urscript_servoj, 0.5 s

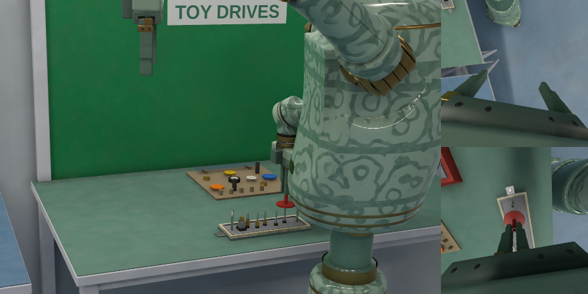R joints -51 25 11 140 57 -106 25, 109 -329 908, 0 0 -100, -35 94 0, 8. L joints 135 42 -115 94 159 -115 84, 444 241 1336, 0 0 -100, 0 100 0, 110. Torso joints 468. Base. Camera 367 1529 1550, -4 -96 -27, -100 3 3
servoj([-0.8874, 0.4305, 0.1996, 2.4517, 1.0035, -1.8477, 0.4409]) # right
rq_move(236) # right
servoj([2.3642, 0.7278, -2.0138, 1.6334, 2.7819, -2.0079, 1.4668]) # left
rq_move(0) # left
set_torso([0.468])
set_base([0.000, 0.000, 0.0000])

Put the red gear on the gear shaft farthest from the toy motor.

servoj([-0.8807, 0.4290, 0.1938, 2.4313, 0.9909, -1.8285, 0.4252]) # right
rq_move(254) # right
set_base([0.000, 0.000, 0.0002])
